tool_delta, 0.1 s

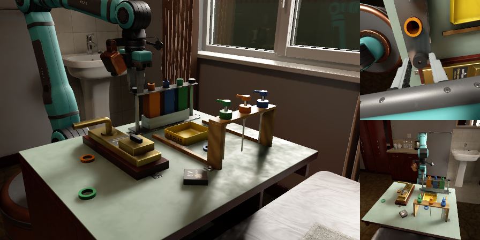R -140 234 992, 0 100 0, 71 1 -71, 35. Camera 386, 0 33 95, 100 -1 0

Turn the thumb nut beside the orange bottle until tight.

R500500500500501430500
